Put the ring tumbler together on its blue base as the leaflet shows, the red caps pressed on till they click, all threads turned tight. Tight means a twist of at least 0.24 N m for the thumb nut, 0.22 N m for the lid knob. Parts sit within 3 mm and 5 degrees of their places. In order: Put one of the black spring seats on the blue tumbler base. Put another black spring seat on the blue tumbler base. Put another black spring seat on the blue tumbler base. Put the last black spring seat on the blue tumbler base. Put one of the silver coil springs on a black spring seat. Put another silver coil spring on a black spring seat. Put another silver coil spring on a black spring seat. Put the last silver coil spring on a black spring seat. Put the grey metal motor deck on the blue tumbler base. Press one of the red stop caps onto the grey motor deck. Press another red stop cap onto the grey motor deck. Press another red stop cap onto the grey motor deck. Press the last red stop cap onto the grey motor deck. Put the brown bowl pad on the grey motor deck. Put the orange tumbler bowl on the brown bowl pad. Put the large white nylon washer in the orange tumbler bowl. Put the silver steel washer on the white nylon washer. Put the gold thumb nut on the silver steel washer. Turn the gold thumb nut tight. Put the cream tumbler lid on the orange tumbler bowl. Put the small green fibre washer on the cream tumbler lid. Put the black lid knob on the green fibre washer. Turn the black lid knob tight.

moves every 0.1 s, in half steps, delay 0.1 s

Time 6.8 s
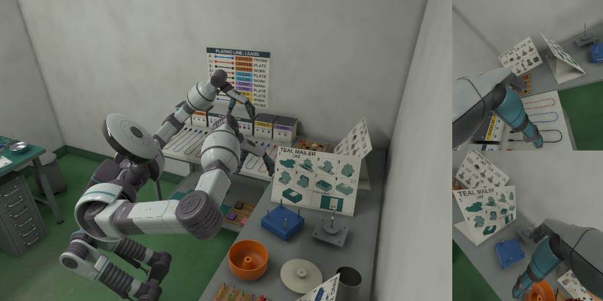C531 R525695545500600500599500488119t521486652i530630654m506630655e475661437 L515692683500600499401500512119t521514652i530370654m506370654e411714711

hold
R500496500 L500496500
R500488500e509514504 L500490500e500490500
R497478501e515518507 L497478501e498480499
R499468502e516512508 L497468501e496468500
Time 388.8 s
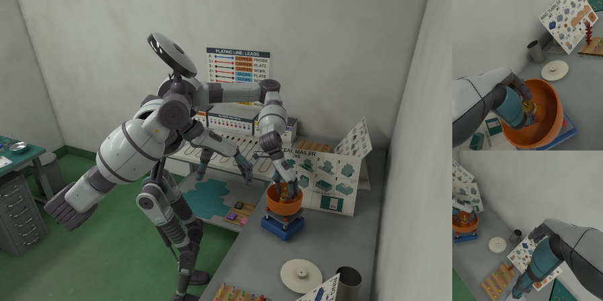C531 R493636449500600500599500489119t521486652i530630654m506630655e379652439 L560728544499600499435500576034t522469653i534415655m509414654e555654679

L500500500500506500500i500505500m500509500
L502500501500508500500t500496500i500505500m500504500
L502500501500510500500t500499500i500501500m500499500
L500502500500512500500t501486496i499506498m500505497
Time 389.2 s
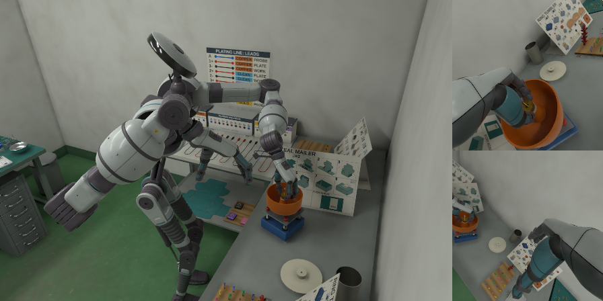C531 R493636449500600500599500489119t521486652i530630654m506630655e379652439 L560728544500600499439500579027t522467654i534420655m509419655e555654679

L500500500500520500500t502473491i498512496m499511495
L502500501500530500500t502472491i498513496m499513495
L503500499500546500500t501473491i498513496e499472509
L501500498500558500500t500470489i498515495m500513495e502448501
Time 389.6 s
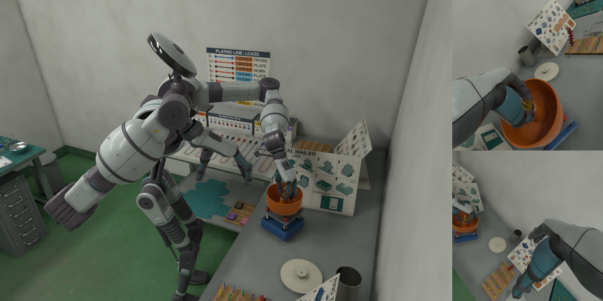C531 R493636450500600500599500489119t521486652i530630654m506630655e379652439 L560728544500600500457500590023t525464653i533420654m508421653e555651681

L501500498500562500500t498466487i498517494m500513495
L499500497499562502500i498518494
L499498494499560502500t493467488i498519494m500511496
L499498494499556502500m500510496e501538491
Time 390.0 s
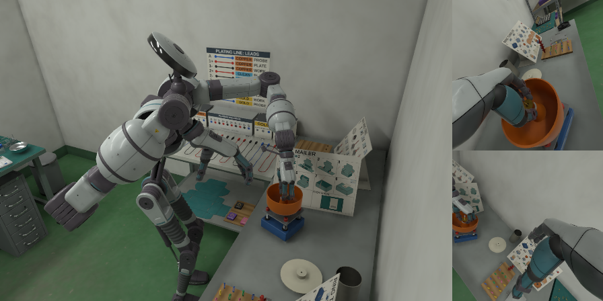C531 R493636450500600500599500489119t521486652i530630654m506630655e379652439 L561728544500600500497500600020t529463653i534420654m508424653e556645680

L498498496499536502500t491468488m500509496
Lt491470488i497517494m500506497
Lt490472490i498516495m501505498
Lt489473490m501504498
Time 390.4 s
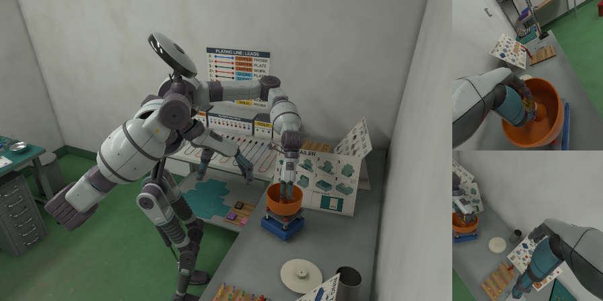C531 R493636450500600500599500489119t521486652i530630654m506630655e379652439 L562728544500600499512501599020t529463653i534420655m507425652e555649680

Lt495482495i499511497m501503499
L495498497500498500500t498494498i499503499m500501499
L495498497500492500500t501500500i499499500m499500500
L495498497500480500500t500500499i499499500m500499500
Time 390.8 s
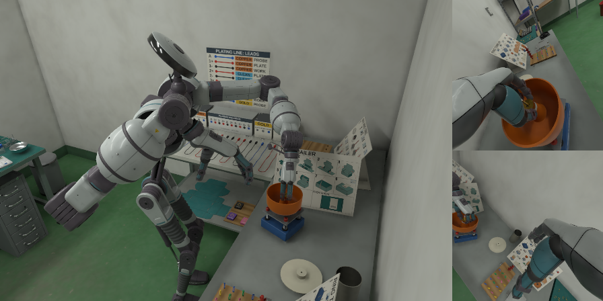C531 R493636450500600500599500489119t521486652i530630654m506630655e379652439 L562728544500600499510501600021t529464653i534419655m507425653e555649680

L494498498500466500500t499500500i499499500
L496500500500452500500t500499500i500498500m500498500e497512512
L496500500500442500500t501501500i500496500m500496500e494560517
L496502502500436500500t499502499i500496500m501493500e490602515
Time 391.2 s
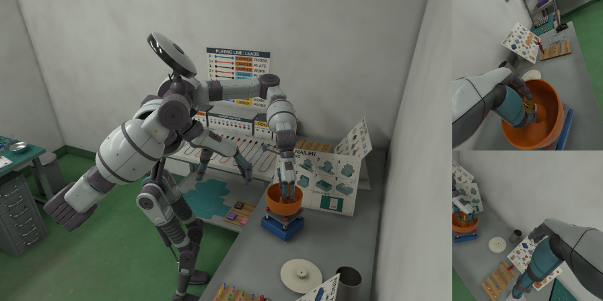C531 R493636449500600500599500489119t521486652i530630654m506630655e379652439 L561728543499600500479500598028t528468654i534417655m507422653e555652682

L499498502501424498500t496503499m502491501e484628502
L502498501499420497500t494502500i500499500m502492501e485612486
L503496499498444496500m501497501
L501496498499476497500
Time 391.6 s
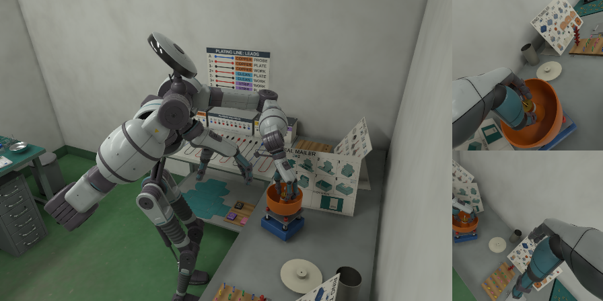C531 R493636450500600500599500489119t521486652i530630654m506630655e379652439 L560728544499600499437500578036t523470653i534414655m509413654e552671681

L500500500501494498500t499500500
Lt499500500
Lt499498500i500502500m500501500
Lt499495500i500505500m500504500
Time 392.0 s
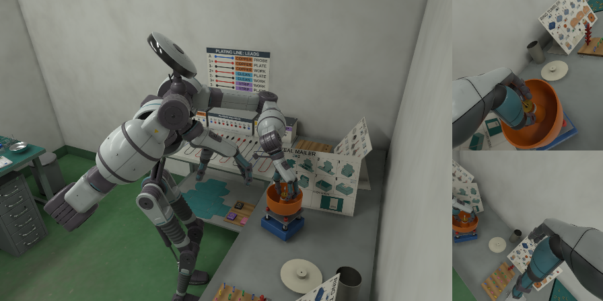C531 R493636449500600500599500489119t521486652i530630654m506630655e379652439 L560728544499600499435500576035t522470653i534415655m509414654e552672680

L500502500500504500500t500491500m500508500
L500502500500506500500t500496500i500505500m500509500
L502500501500508500500t500501500i500505500m500501500
L502500501500508500500i500502500m500498500
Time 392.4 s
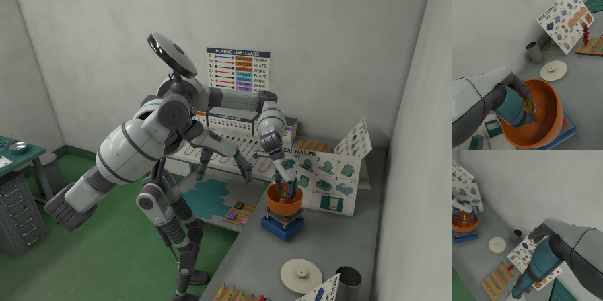C531 R493636449500600500599500489119t521486652i530630654m506630655e379652439 L560728544499600499437500578026t522466654i534419655m509419655e552671681

L500502500500512500500t501486496i499505498m500506497
L500500500500520500500t502472491i498511496m499513495
L500500500500532500500t502470491i498512496m499514495
L501500498500550500500t501473492
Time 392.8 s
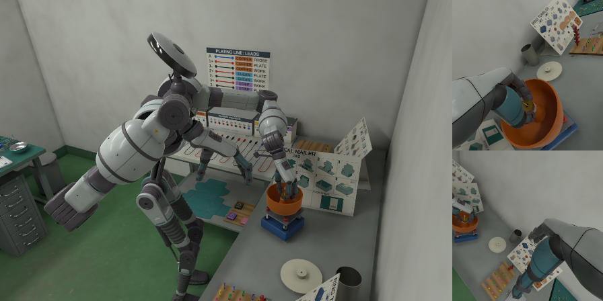C531 R493636449500600500599500489119t521486652i530630654m506630655e379652439 L560728544500600500446500584023t523464653i533421654m509420654e552671682

L501500498500566500500t500470490i498514496m500513495e507450507
L502500497499572502500t498467488i498517495m500514495
L500500496499572502500t496466487i498519494
L498500496499566502500t492467487m500511495
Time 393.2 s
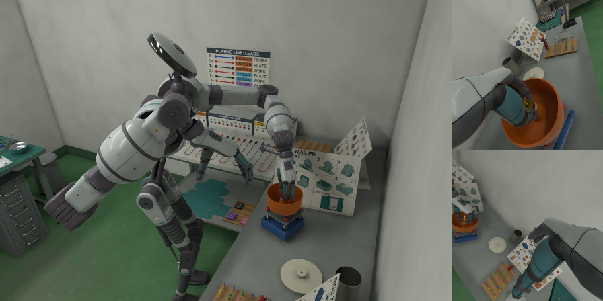C531 R493636450500600500599500489119t521486652i530630654m506630655e379652439 L561728544500600500493500600021t531463653i533419655m508425653e554662683

L496498495499544502500t490468488i498519494m500508496e503502485
L493498496499520502500t491470489i498518494m500506497
Lt491472490m500504498
Lt490474490i498516494m501504498
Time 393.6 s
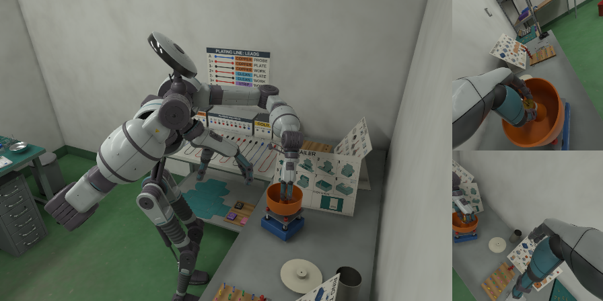C531 R493636450500600500599500489119t521486652i530630654m506630655e379651439 L562728544500600499512501599020t528463653i534419655m508426653e554662681

Lt490475491i498515495m501503498
L495498497t495482495i499511497m501503499
L497498498500498500500t498494498i499504499m500501499
L498498499500492500500t501500500i499500500m499500500
L498498499500480500500t500501500i499499500m500499500
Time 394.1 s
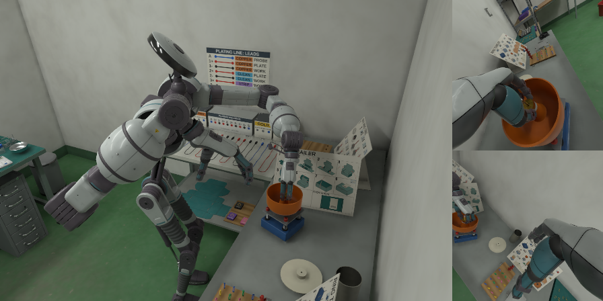C531 R493636450500600500599500489119t521486652i530630654m506630655e379651439 L562728544500600499510501599022t527464653i534418655m508425653e554662682

L498498499500468500500m500499500
L499500502500450500500t500500499i500499500m500499500e493528515
L499500502500436500500t501501499i500497500m500497500e484576514
L499502502500426500500t499503500i500495500m500492501e476614501
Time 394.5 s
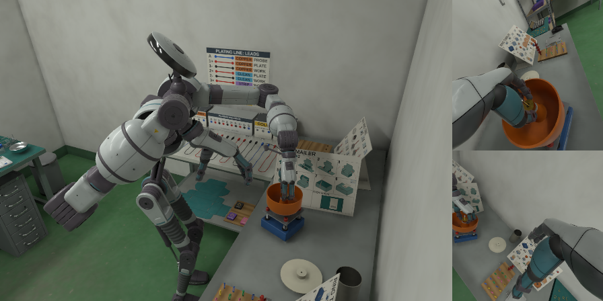C531 R493636449500600500599500489119t521486652i530630654m506630655e379652439 L561728544499600500483500599026t527467653i534417655m507423653e552668684

L499498502499416497500t497503500i500497500m501490501
L499498502499424497500t495503500i500499500m502493501
L500496500499454497500t496501500i500501500
Lm501500500
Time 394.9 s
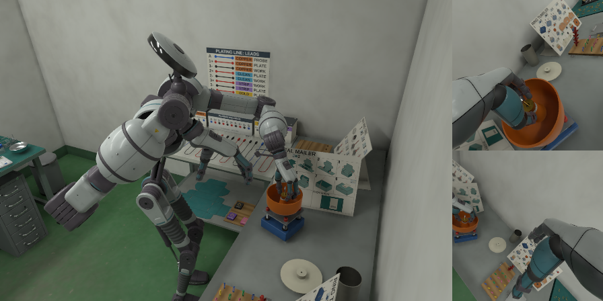C531 R493636450500600500599500489119t521486652i530630654m506630655e379652439 L561728544499600499437500578036t523470653i534413655m509414654e550681681

hold
Lt499499500
hold
Li500502500
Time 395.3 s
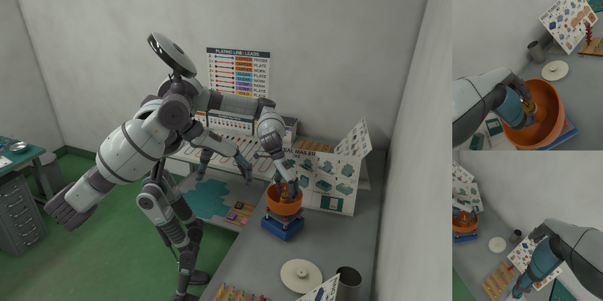C531 R493636450500600500599500489119t521486652i530630654m506630655e379652439 L561728544499600499435500576035t522470653i534414655m509414654e550681681

Lt500496500i500505500m500504500
L500502500501502498500t500493500i500506500m500507500
L500502500501506498500i500506500m500509500
L500502500500508500500t500501500i500501499m500504500
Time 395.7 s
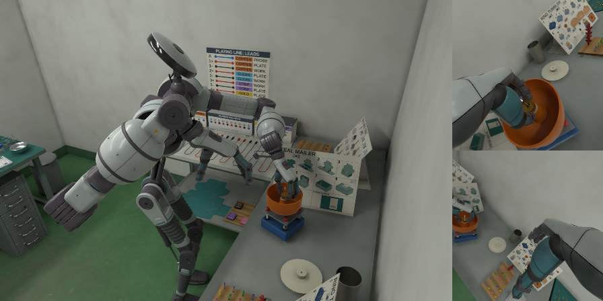C531 R493636449500600500599500489119t521486652i530630654m506630655e379652439 L561728544500600499435500576029t522467653i534418655m509417654e550681681

L502502501499508502500t500500499i500503499m500499500
L502502501500510500500t501488497i499507498m500503498
L500500500500520500500t502474493i498514497m499510496
L500498500500530500500t502470491i498516496m499513495
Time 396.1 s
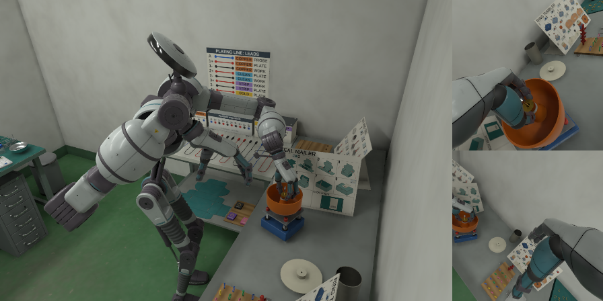C531 R493636449500600500599500489119t521486652i530630654m506630655e379652439 L561729544500600499441501581025t522466653i534419655m509421654e550680682

L501498498500548500500
L499500497500564500500t501469489i497518494m500511495e508460510
L500500496499574502500t500467488i497519494m500512495
L500498496499576502500t497469489m500510496
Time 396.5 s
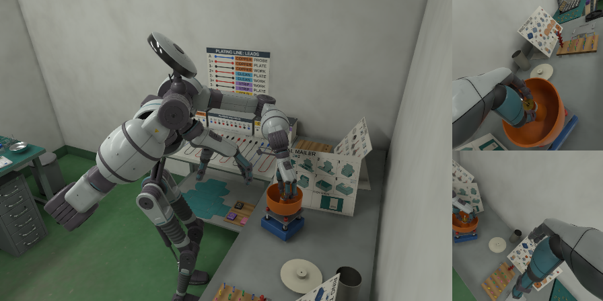C531 R493636450500600500599500489119t521486652i530630654m506630655e379651439 L562728544501600500474500596021t525463653i534419655m508425653e551673684

L496498495499570502500m500507497
L493498496499544502500t498472490m500504498
Lt496474491i498517495m500502499
Lt495476492i499516495m500501499
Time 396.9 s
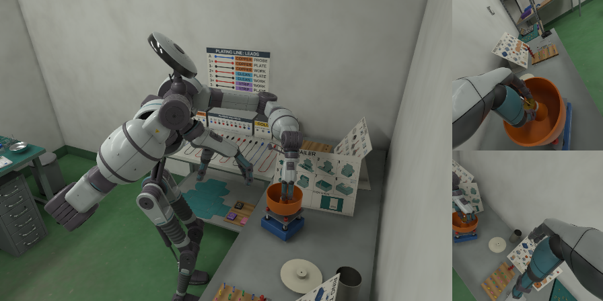C531 R493636449500600500599500489119t521486652i530630654m506630655e379652439 L562728544500600499511501599020t526463653i533418655m508428652e552673682

L491498499502504501500t494477492m500500499
Lt494478493i499517495
Lt494479493m500501500
Lt494477493
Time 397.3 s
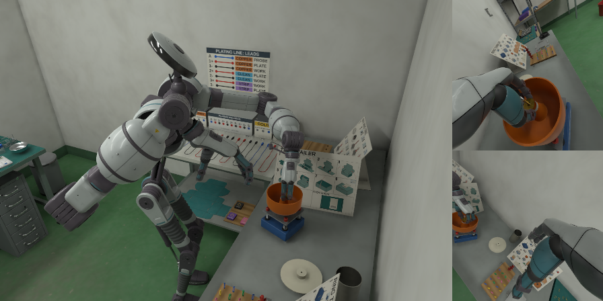C531 R493636449500600500599500489119t521486652i530630654m506630655e379652439 L562728544500600499512501599021t525463653i533417655m508427652e552673682

hold
Lt495484495i499513497
L494498498t499495498i500504499m500500499
Lt501500500i500499500
L494496498t500501500m500499500
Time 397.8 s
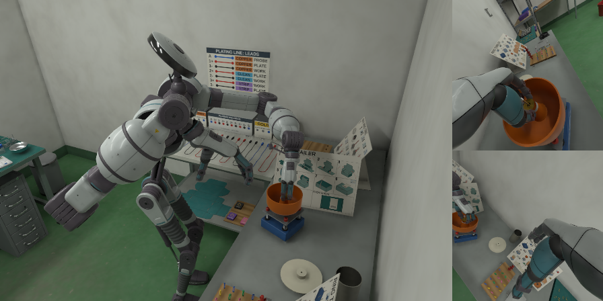C531 R493636449500600500599500489119t521486652i530630654m506630655e379652439 L562728544500600499512501599023t525465653i534417656m508426652e552673681

L496490500i500499500m500499500e503488499
L497476501500498500500t500500499i500499500m500499500
L499456502500496500500t500502500i500496500m500497500
L501434506500490500500t499506500i500495500m501490501
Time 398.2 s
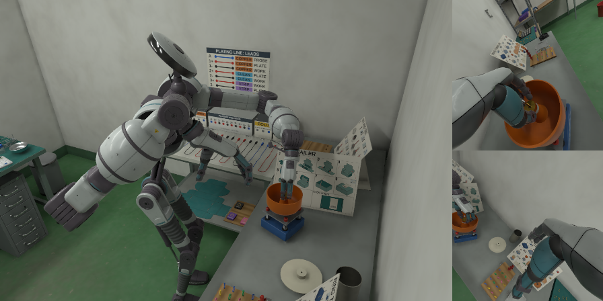C531 R493636449500600500599500489119t521486652i530630654m506630655e379652439 L561724544500600499511501599026t525467653i534415656m508425652e552670682

L502424508500488500500t497505500i500497499
L503448507m501492501
L501482503502496501500i500501499m500496501
Lt499500500m500498501
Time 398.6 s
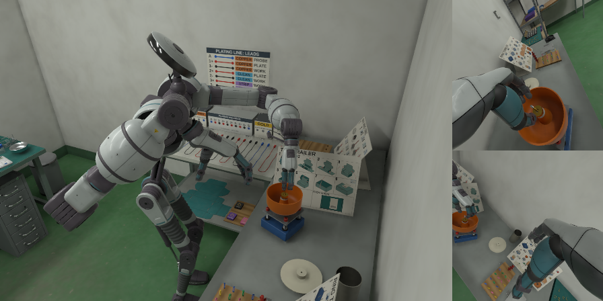C531 R493636450500600500599500489119t521486652i530630654m506630655e379651439 L562713545500600499506501600038t523471653i534412655m509414654e553665683

Lt499500500
hold
hold
Lt500501501i500497501m500501499
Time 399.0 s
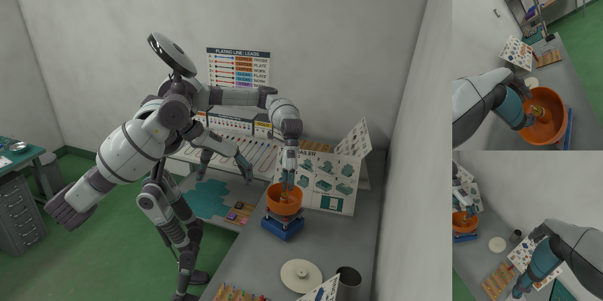C531 R493636449500600500599500489119t521486652i530630654m506630655e379652439 L562713545499600499505501600038t522472653i534413654m509413654e553664683

Lt499511502i498486503m499512493
Lt499526502i494474502m498529470
Lt500535499i493469499m499529453
Lt501529498i494471496m500516453
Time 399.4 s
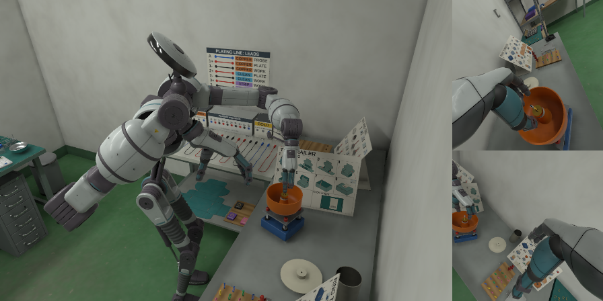C531 R493636449500600500599500489119t521486652i530630654m506630655e379652439 L562713545499600499505501600060t521494655i529388657m507441626e553664683

Lt501519496i494483496m501505469
Lt500509498i495492498
Lm501502494
hold
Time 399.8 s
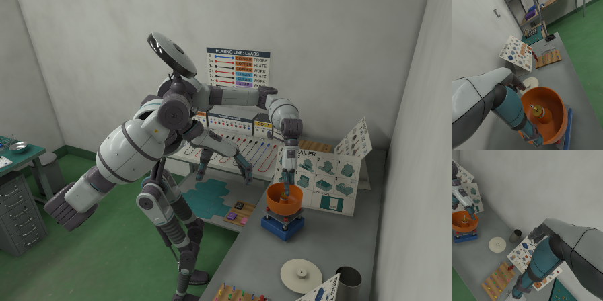C531 R493636449500600500599500489119t521486652i530630654m506630655e379652439 L562713545499600499505501600084t522513652i522372653m508445595e553664683

hold
hold
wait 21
L501480503500498500500t500495501i499507502e502482504
L502456504500494500500t500491501i499512502
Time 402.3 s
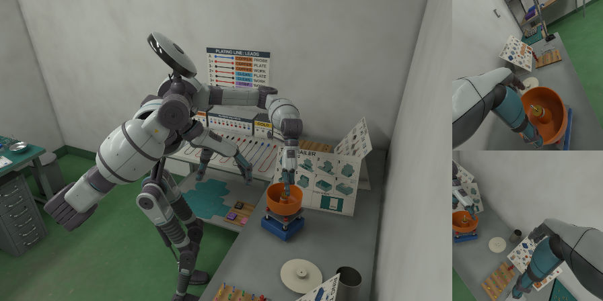C531 R493636449500600500599500489119t521486652i530630654m506630655e379652439 L562712545499600499505501600083t521513652i522372653m509446593e553664683

L505432510501488498500t500489501i500514502
L508426524500486500500t500489500i500512500
L519424548500484500500t500489500i500511500
L530434572500482500500t500489500i500511499e483458567
